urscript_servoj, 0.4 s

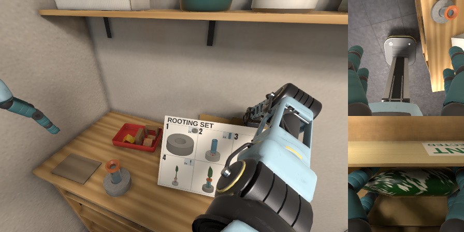R joints 27 101 -93 57 -33 45 99, 141 -756 25, 1 -6 -100, 97 23 0, 97, tips 20 -42 131, 19 70 128, -19 70 129, -19 -46 131. L joints 130 -12 -110 43 -43 101 -37, 470 -75 431, 0 0 -100, 0 -100 0, 112, tips 19 66 131, 19 -66 131, -19 -66 131, -19 66 131. Torso joints 704. Base. Head -55 35. Camera 103 -76 641, 47 -67 -58, -82 -57 0
servoj([0.4629, 1.7586, -1.6240, 0.9993, -0.5794, 0.7769, 1.7359]) # right
rq_move(34) # right
set_thumb([0.020, -0.042, 0.131]) # right
set_index([0.019, 0.070, 0.128]) # right
set_middle([-0.019, 0.070, 0.129]) # right
set_ring([-0.019, -0.046, 0.131]) # right
servoj([2.2730, -0.2125, -1.9161, 0.7591, -0.7540, 1.7632, -0.6413]) # left
rq_move(0) # left
set_thumb([0.019, 0.066, 0.131]) # left
set_index([0.019, -0.066, 0.131]) # left
set_middle([-0.019, -0.066, 0.131]) # left
set_ring([-0.019, 0.066, 0.131]) # left
set_torso([0.704])
set_base([0.000, 0.000, 0.0000])
set_head([-0.9611, 0.6125])

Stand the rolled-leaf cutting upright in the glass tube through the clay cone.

servoj([0.4348, 1.9416, -1.5328, 1.1800, -0.6493, 0.8126, 1.8019]) # right
rq_move(68) # right
set_thumb([0.019, -0.032, 0.130]) # right
set_index([0.019, 0.055, 0.133]) # right
set_middle([-0.019, 0.051, 0.135]) # right
set_ring([-0.019, -0.029, 0.131]) # right
servoj([2.2732, -0.2114, -1.9160, 0.7607, -0.7540, 1.7628, -0.6411]) # left
set_base([0.000, 0.000, 0.0001])
